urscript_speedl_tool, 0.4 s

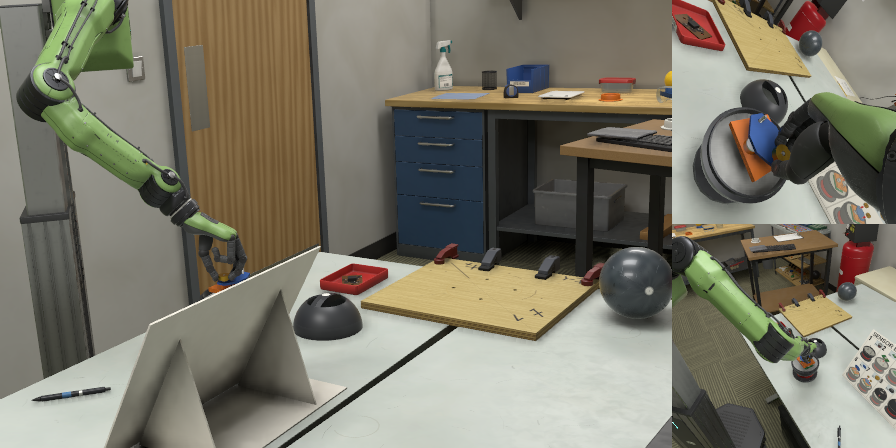R -262 563 1784, 5 99 -12, 100 -5 2, 18, tips 15 30 124, 23 63 125, 6 63 124, -10 40 63. Base. Camera 1446, -1 25 97, 100 5 0

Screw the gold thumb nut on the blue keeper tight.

speedl(in_tool([-0.003, 0.000, -0.001, 0.20, 0.18, 1.93]), a=5)
rq_move(248)
set_thumb([0.002, 0.001, 0.001])
set_index([-0.001, -0.002, 0.001])
set_middle([0.000, 0.000, 0.000])
set_ring([0.000, 0.003, -0.011])
set_base([0.000, 0.000, 0.000])
